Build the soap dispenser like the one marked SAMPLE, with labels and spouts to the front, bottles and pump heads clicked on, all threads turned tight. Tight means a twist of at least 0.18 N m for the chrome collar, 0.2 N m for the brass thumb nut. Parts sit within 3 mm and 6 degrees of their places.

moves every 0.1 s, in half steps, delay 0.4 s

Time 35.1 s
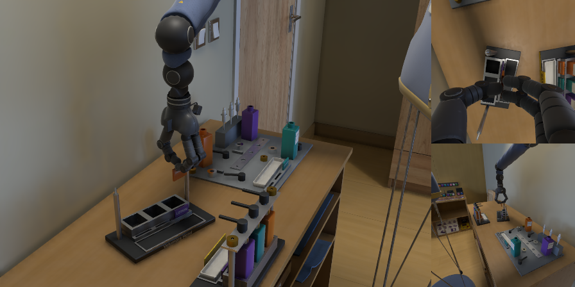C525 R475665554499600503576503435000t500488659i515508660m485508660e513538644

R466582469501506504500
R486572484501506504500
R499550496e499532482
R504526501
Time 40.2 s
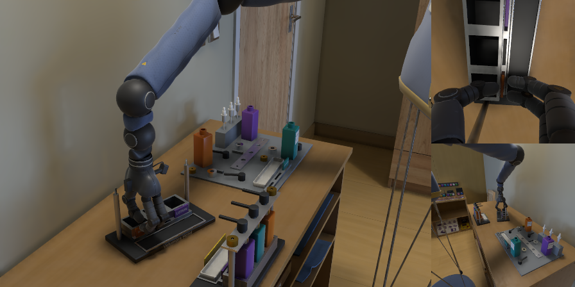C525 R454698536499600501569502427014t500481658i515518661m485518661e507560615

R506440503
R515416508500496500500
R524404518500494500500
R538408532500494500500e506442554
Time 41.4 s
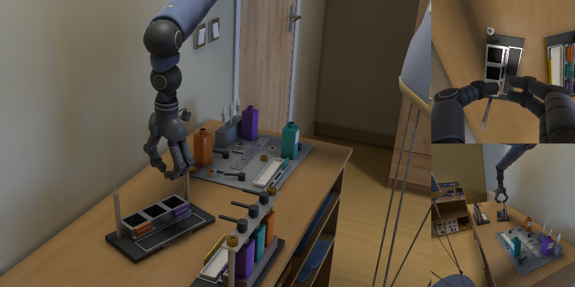C525 R472666552498600501574502433014t500481658i515518661m485518661e512540641

R578498572500494498500
R578498572500494498500e553498579
R578498570500494498500e555498575
R578498570500494498500e561498578
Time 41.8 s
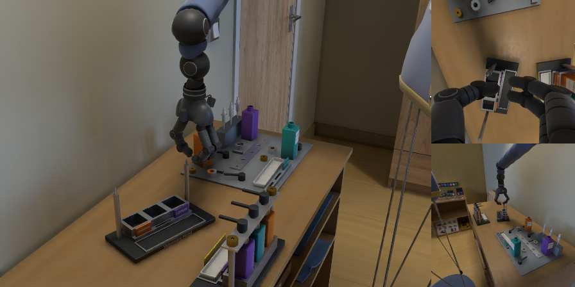C525 R488663568498600501577502437014t500481658i515518661m485518661e521537659

R576496570500494498500
R578498570500494498500
R578498570500494498500
R578498570500494498500e580500571
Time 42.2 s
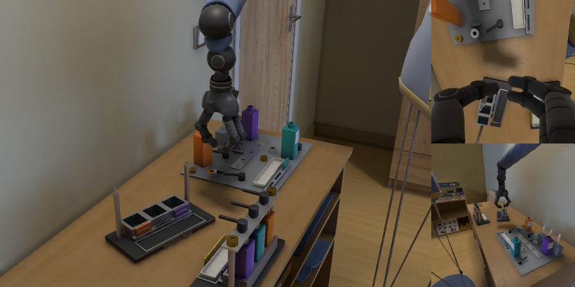C525 R505663584498600501580502440014t500481658i515518661m485518661e532537677

R576498570502494498500
R576498570502494498500
R576504570500494498500
R576510570500494500500
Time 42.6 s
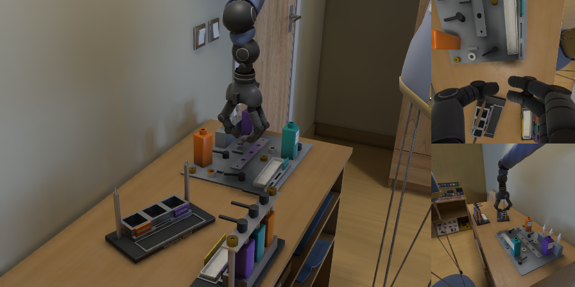C525 R522663601498600500583501444014t500481658i515518661m485518661e548537694

R573520568500494500500
R573534566500494498500e603512552
R568550561500494498500e595514543
R555564551500494500500e578518530
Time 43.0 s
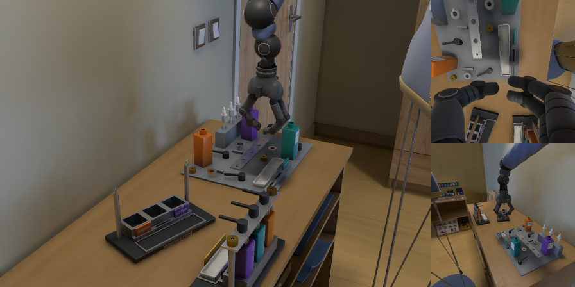C525 R539664617499600500586501448014t500481658i515518661m485518661e568537709

R543576539500494500500
R531586525500496500500
R520582515500496500500
R509562505e504530499
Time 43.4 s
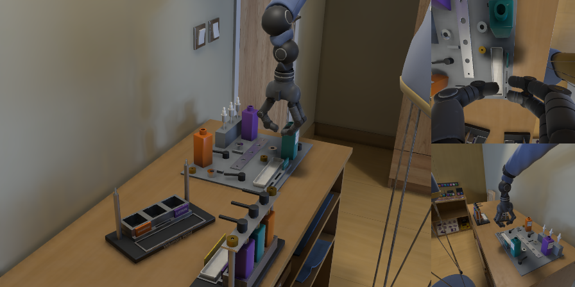C525 R554674631500600500588500453014t500481658i515518661m485518661e590541720

R504536499500498502500e508526499
R502514498
hold
hold
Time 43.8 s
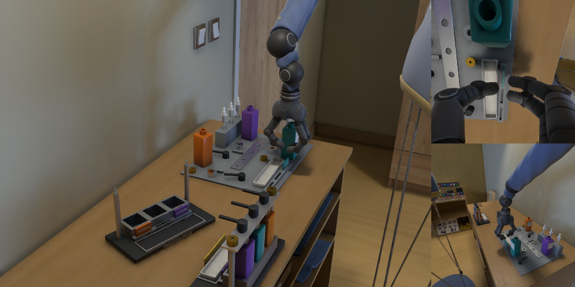C525 R560692637500600500590500456014t500481658i515518661m485518661e594546721

R503498496
hold
hold
R502510498
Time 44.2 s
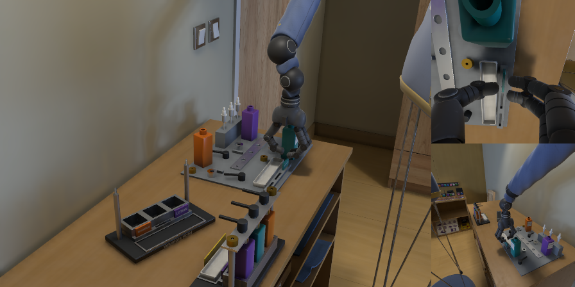C525 R560696637499600500590501456014t500481658i515518661m485518661e595550721

R503522496
R503522496
R500516498502500500500
R500510498
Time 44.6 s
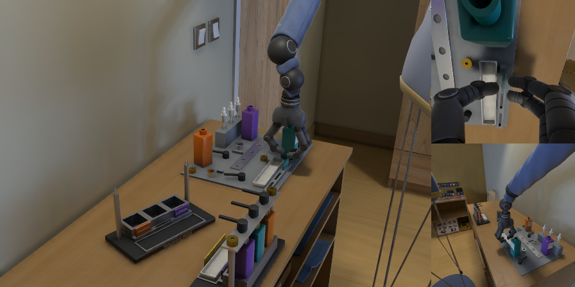C525 R560696637499600500590501456014t500481658i515518661m485518661e595550721

R502502498
hold
hold
Rt500506500i500495499m500495499
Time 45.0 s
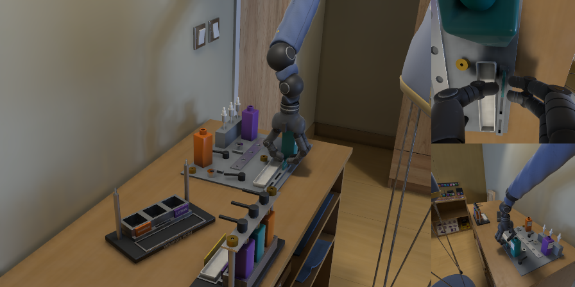C525 R560702637500600501590501456014t500481658i515518661m485518661e592552720

Ri500494499m500494499
Rt500506500
R502496498t500504500i500495500m500495500
Rt500503500i500495500m500495500
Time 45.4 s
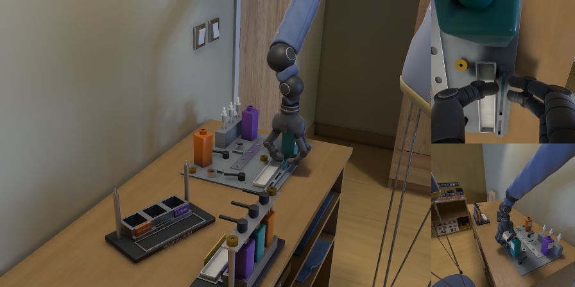C525 R560702637499600501590501456014t500481658i515518661m485518661e592553720

Rt500503500
Rt500499500i500500501m500500501
Rt500501498i500499499m500499499
Rt500504497i500497498m500497498
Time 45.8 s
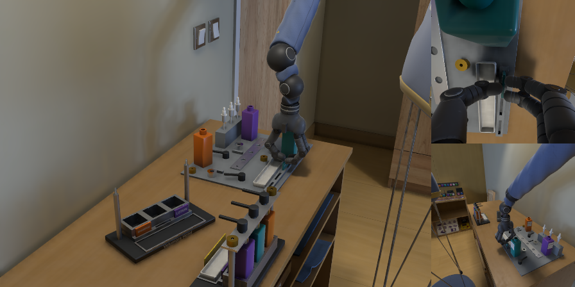C525 R560702637499600501590501456001t500488659i515511660m485511660e592552720

Rt500506496i500495497m500495497
Rt500506497
R500492498
R500474498
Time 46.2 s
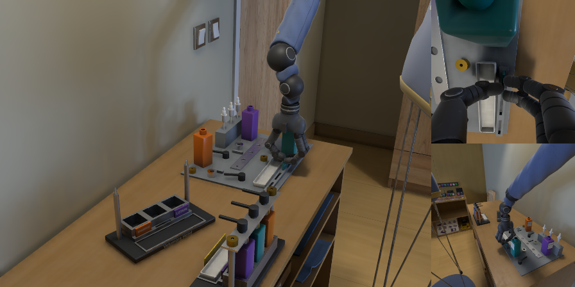C525 R560702637499600501590501456000t500488658i515509660m485509660e592552720

R501452496500502500500
R497426491502504500500
R488404484502506500500e511468508
R474400472500506500500e490468497
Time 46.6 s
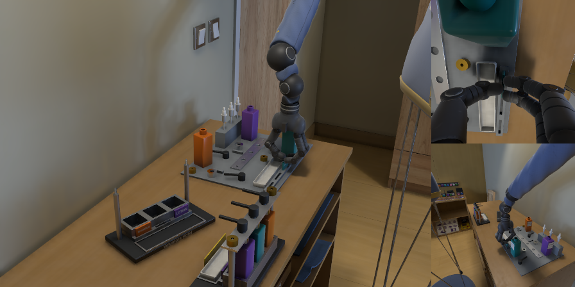C525 R560700637499600501590501456000t500489658i515509660m485509660e592552720

R460410458500506498500
R447426446502508498500
R435440436502508500500
R428456429502506500500
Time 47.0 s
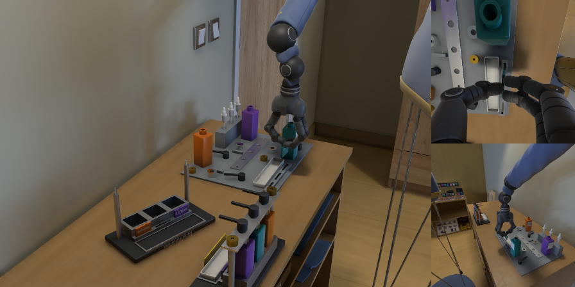C525 R558683635499600501588502453000t500489658i515509660m485509660e595547722

R428470427502506498500
R426480424502506500500e400488440
R425488422500506500500
R424494424500508500500
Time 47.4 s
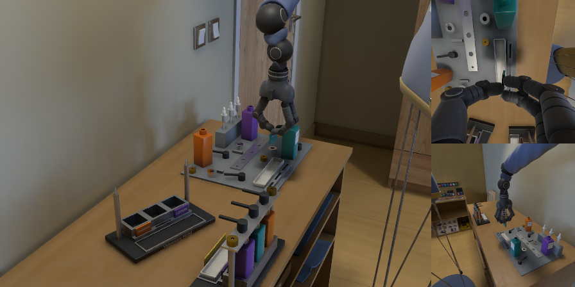C525 R545668623499600501586502449000t500489658i515509660m485509660e582543716

R426498424500508502500
R426496424500506502500
R424496424500506502500e428498427
R424496424502506502500
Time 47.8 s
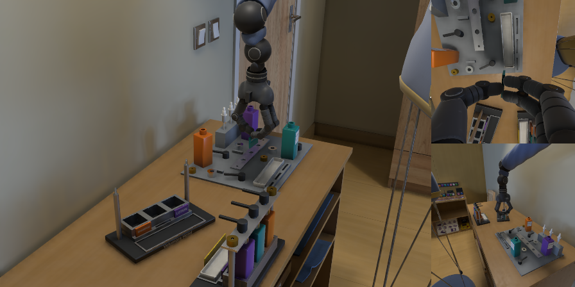C525 R528665606500600502583501444000t500489658i515509660m485509660e558541702

R424496424502506502500
R426498424500506502500
R426498426500506502500
R424496424500508502500e445484419
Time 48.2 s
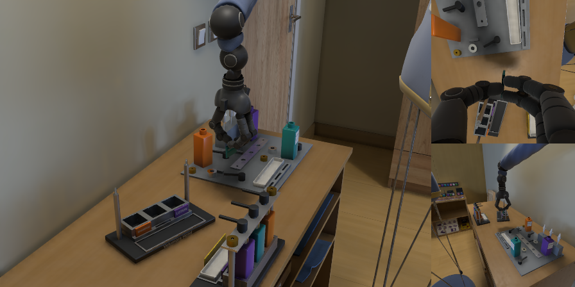C525 R510665589499600502580502440000t500489658i515509660m485509660e540541686

R424498424499508504500e445464411
R424500424499506504500e451482412
R426510424500506502500e458508415
R430528429500506502500
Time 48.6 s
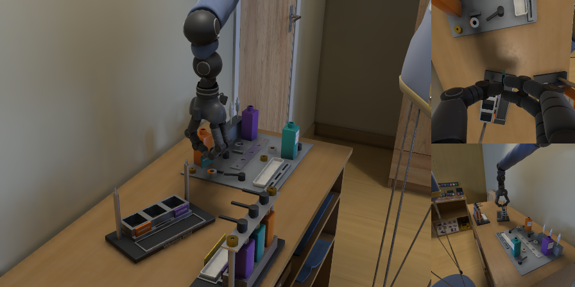C525 R493665573499600503577502436000t500489658i515509660m485509660e526542668

R435546436500506502500
R453568452499508504500
R469580467499506504500
R486570484499504504500
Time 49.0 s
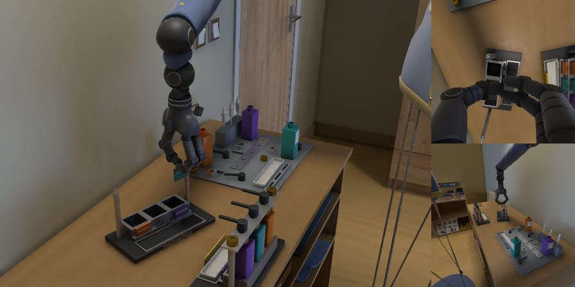C525 R476667556499600503573503432000t500489658i515509660m485509660e515538648

R499548494
R504526501e504534501
hold
hold
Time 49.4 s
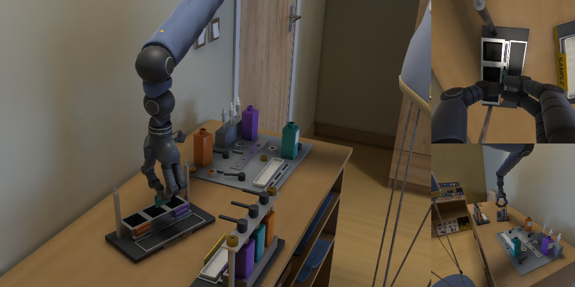C525 R466683547499600503570503429000t500489658i515509660m485509660e510548632

R502498498
hold
hold
hold
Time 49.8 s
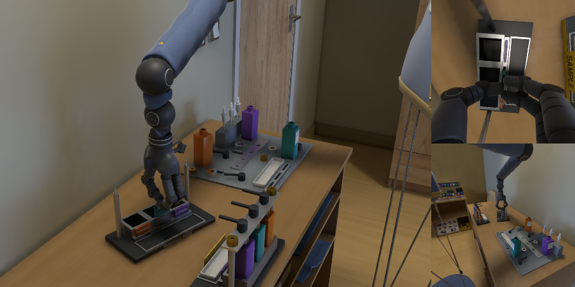C525 R465688547498600503570504428000t500489658i515509660m485509660e510554631

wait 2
R502512500500502500500
R504526503
R504530501
R502524498500500500500
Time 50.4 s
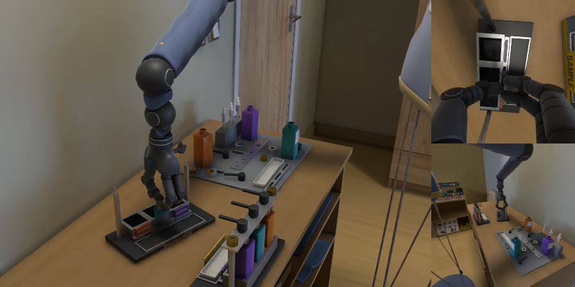C525 R465688547497600503570504428000t500489658i515509660m485509660e510554631

R502512498
R502502498
hold
hold
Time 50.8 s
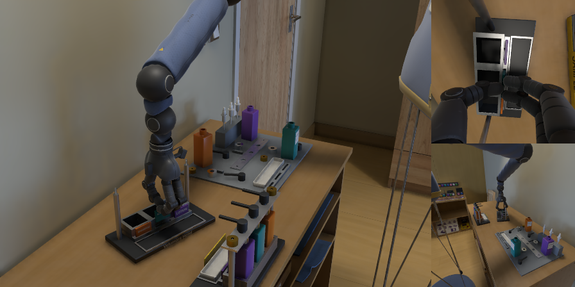C525 R466693547498600503569504428000t500489658i515509660m485509660e511558631

R502496498
hold
hold
R502500498
R502504498
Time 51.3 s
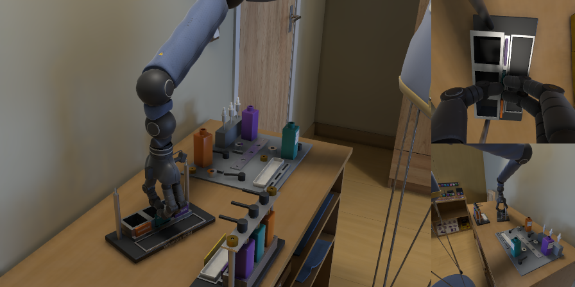C525 R466695547498600503569503428000t500489658i515509660m485509660e511559630

R502508498
R502506498
R502506498
R502506498
R502506498
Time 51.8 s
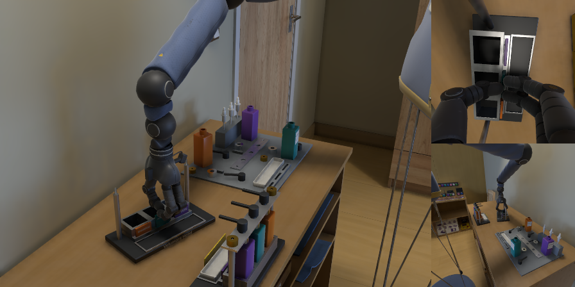C525 R466696547498600503569503428000t500489658i515509660m485509660e511560630

R500504498
R502496498
hold
hold
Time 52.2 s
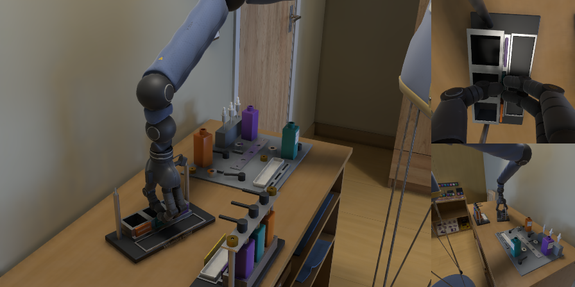C525 R466698547498600503569503428000t500489658i515509660m485509660e511561630

R502498498
hold
Rt500507496i500496498m500496498
Rt500505497
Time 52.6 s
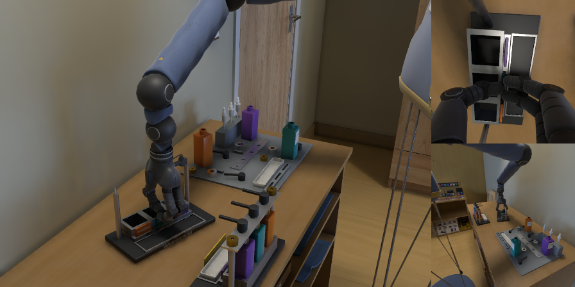C525 R466698547498600503569503428000t500489658i515509660m485509660e511561630

Rt500502499i500499500m500499500
R502496498t500499500i500501500m500501500
Rt500498500i500502500m500502500
Rt500496500i500504500m500504500
Rt500493500i500507500m500507500
hold
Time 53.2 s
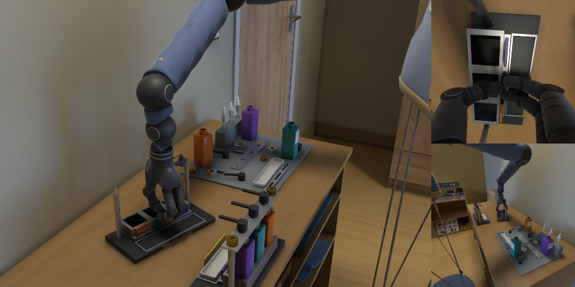C525 R466698547498600503569503428000t500489659i515509660m485509660e511561630

hold
Ri500502500m500502500
hold
hold
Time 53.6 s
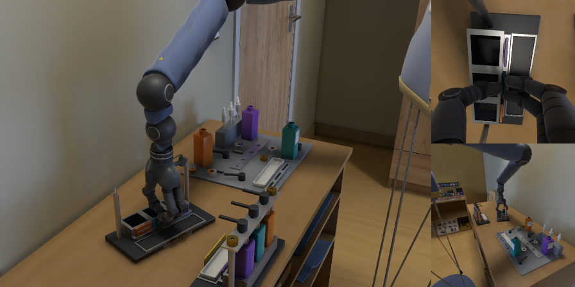C525 R466698547498600503569503428006t500485659i515513660m485513660e511561630

hold
R500494498
R500478498
R503460496498500498500
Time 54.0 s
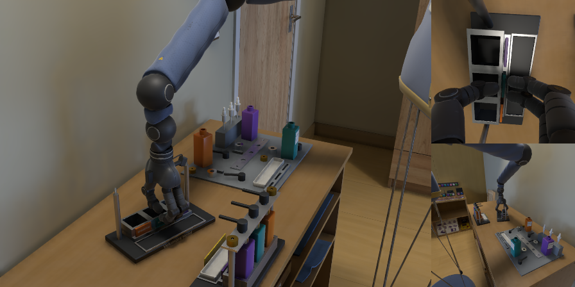C525 R466698547498600503569503428013t500481658i515517660m485517660e511561630

R502454498496500497500
R502460500496500497500
R502478500
hold
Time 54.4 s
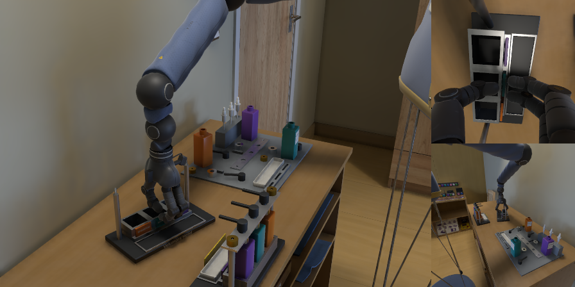C525 R466697547498600503569503428013t500481658i515517660m485517660e511560630

R503496496
R503496496
hold
Rt500493507i500507506m500507506
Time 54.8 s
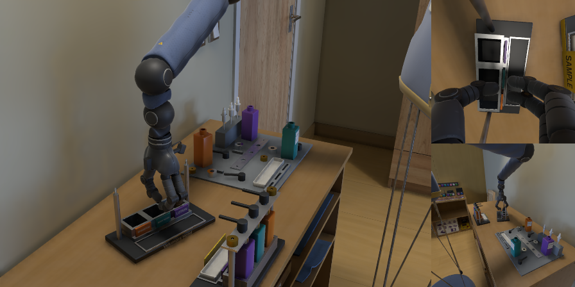C525 R466689547499600500569501428013t500481658i515517660m485517660e511556633

Rt500473518i500528518m500528518
Rt500450520i500554520m500554520
Rt500442512i500563511m500563511
Rt500457502i500545500m500545500
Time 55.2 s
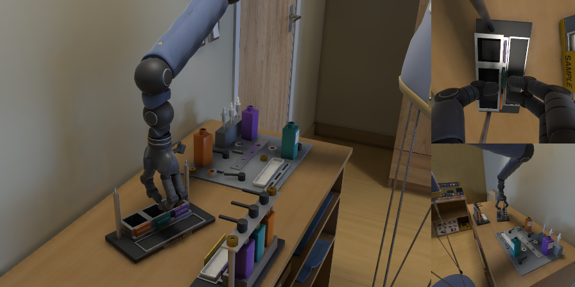C525 R466689547500600500569500428014t500481659i515517660m485517660e511556633

Rt500474497i500523496m500523496
Rt500488497
hold
R504496501t500502499i500497500m500497500
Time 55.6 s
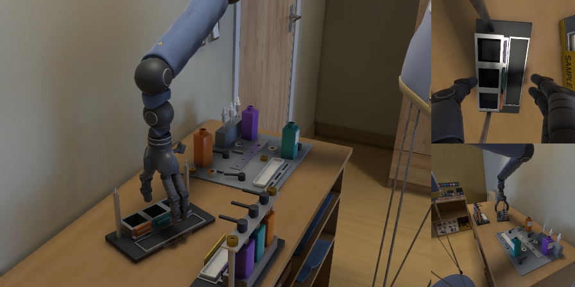C525 R466689547500600500569500428128t500426681i515577682m485577682e511556633

R511486508500498500500t500511499i500489500m500488500
R521474519i500489500
R540474542500496500500t500510499i500490499m500490499
R559478563500494500500t500508499i500490499m500490499e527482575
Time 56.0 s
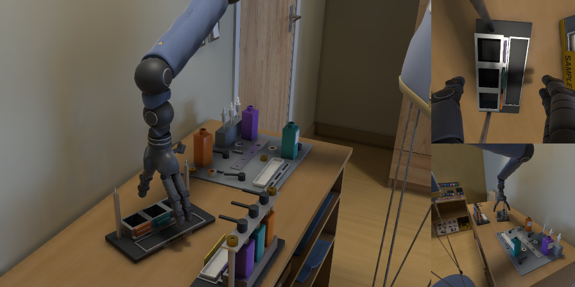C525 R466689547500600500569500428152t500409677i515590678m485590678e511556633

R570482575500492498500t500507500i500489500m500489500e533484580
R568484575500492498500t500506500i500488500m500488500e537486580
R568486575500492498500t500507500i500488500m500488500e540486581
R570484573500492498500t500507500i500488500m500488500
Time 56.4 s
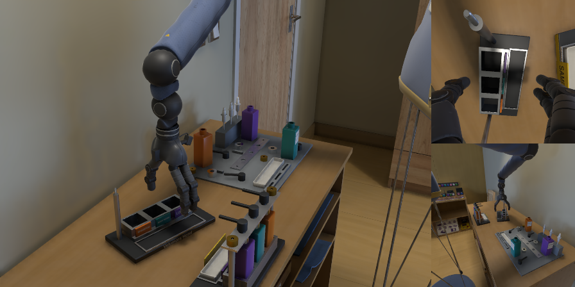C525 R472685554499600500571501430132t500422676i515576678m485576678e513554641

R568484573500494498500t500508500i500488500m500488500
R570486575500494498500t500508500i500488500m500488500
R570484575500492498500t500509500i500488500m500488500
R570484575502492500500t500509500i500490500m500495500e559488576
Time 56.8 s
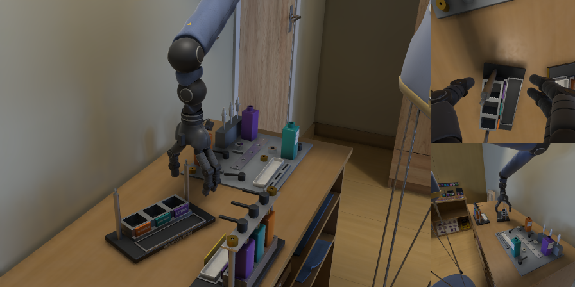C525 R487681571499600500575501434108t500431677i515562678m485561678e522549659

R568484573502492500500t500510500i500495500m500495500e562482574
R566484573500494498500t500510500i500497500m500496500
R568484573500494498500t500511500i500498500
R570486573500492498500t500502500i500496500
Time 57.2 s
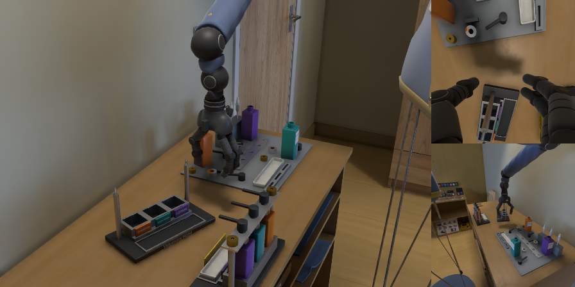C525 R502678588499600500579500438084t500440677i515547678m485547678e534547677

R568484573500492498500t500502500i500499500
R568484573500494498500t500502500i500499500m500498500
R568484573502494500500t500507499i500497499m500496499e591484564
R568486573502492500500t500501500i500500499m500499500
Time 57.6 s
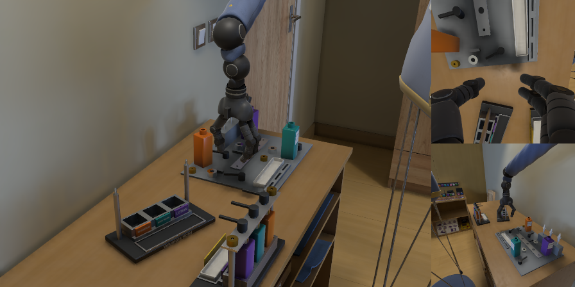C525 R517676605499600500582501443068t500453677i515543678m485543678e549544694

R568484575500492498500t500501500i500501500m500501500
R570484575500494498500
R568484575500494500500
R568486573500492500500
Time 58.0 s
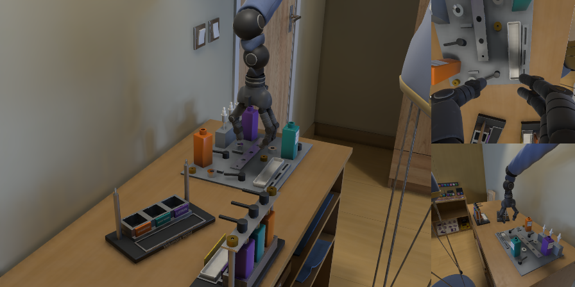C525 R532673622499600500585501447062t500456676i515541678m485541678e569541709

R568486573502492500500
R568484573502492498500
R566486573502494498500
R563492568500494500500
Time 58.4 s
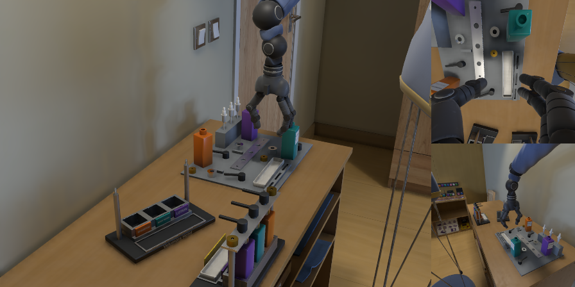C525 R546670639499600500588500452064t500456676i515542678m485542678e594540722

R545506547
R525518524502498500500
R507516509
R500506500
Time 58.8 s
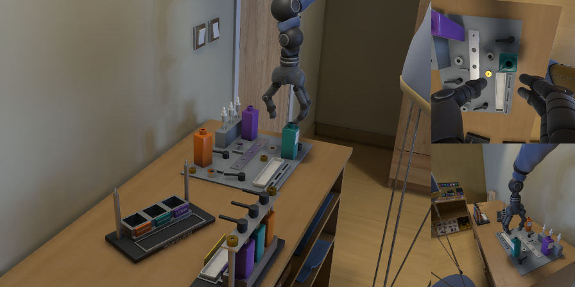C525 R561667656500600500590500457064t500456676i515542678m485542678e623539729

R500500498500500500500
hold
hold
R503496496
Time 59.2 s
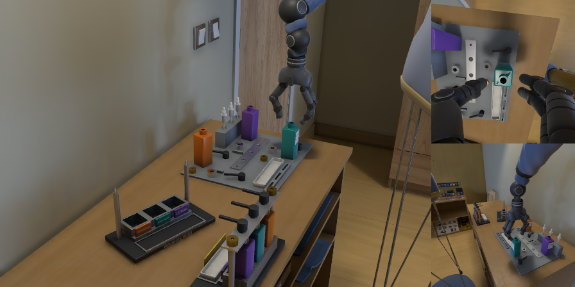C525 R566671662500600501591501459064t500456676i515542678m485542678e634539730

R501498496
R500510498
R502526498
R504540499
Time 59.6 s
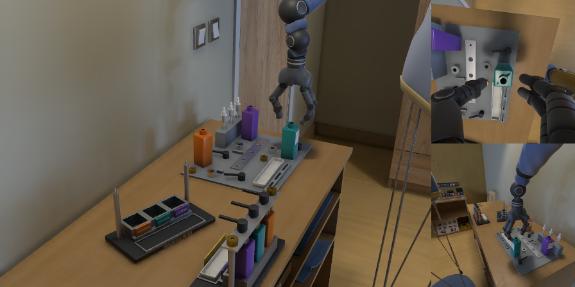C525 R566671662500600500591500459064t500456676i515542678m485542678e635539730

R504546499
R504538499
R504526499
R504512499
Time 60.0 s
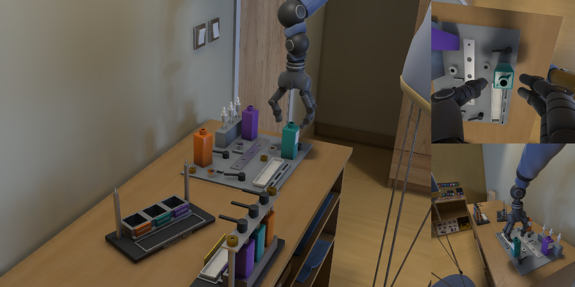C525 R566675661500600501591500459064t500456676i515542678m485542678e633539730

R502502498
hold
hold
Rt500505500i500495500m500495500
